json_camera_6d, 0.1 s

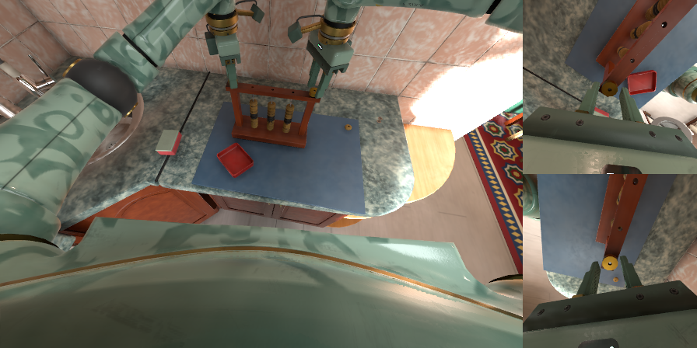R 150 -238 479, -1 44 90, -32 -85 41, 37. L -84 -275 500, 0 43 90, 25 87 -42, 37. Base. Camera 560, 0 -44 -90
{"right": {"position": [0.150, -0.238, 0.479], "rotation": [-0.947, 0.282, -0.151, -0.319, -0.853, 0.413], "gripper": 0.037}, "left": {"position": [-0.084, -0.275, 0.500], "rotation": [0.968, -0.227, 0.111, 0.253, 0.874, -0.415], "gripper": 0.037}, "base": [0.000, 0.000, 0.000]}

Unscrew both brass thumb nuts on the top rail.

{"right": {"position": [0.150, -0.234, 0.486], "rotation": [-0.952, 0.270, -0.146, -0.307, -0.856, 0.416], "gripper": 0.037}, "left": {"position": [-0.084, -0.272, 0.505], "rotation": [0.969, -0.223, 0.109, 0.248, 0.874, -0.418], "gripper": 0.037}, "base": [0.000, 0.000, 0.000]}
